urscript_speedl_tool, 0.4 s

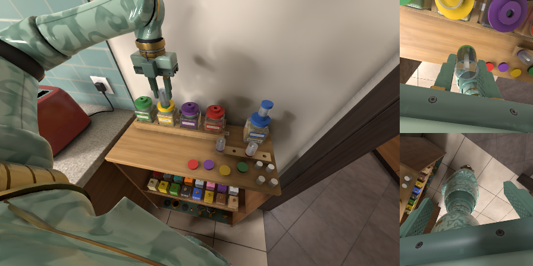R 404 139 -38, 1 100 0, 55 -1 -83, 110. L -120 239 382, 1 100 -1, 98 -1 -20, 32. Base. Head 27 48. Camera 463, 0 74 67, 100 0 0

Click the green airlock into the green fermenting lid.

speedl(in_tool([0.000, 0.000, 0.000, 0.00, 0.00, 0.00]), a=5) # right
rq_move(0) # right
speedl(in_tool([0.086, -0.200, 0.010, 0.00, 0.00, 0.00]), a=5) # left
rq_move(198) # left
set_base([0.000, 0.000, 0.000])
set_head([0.00, 0.00])
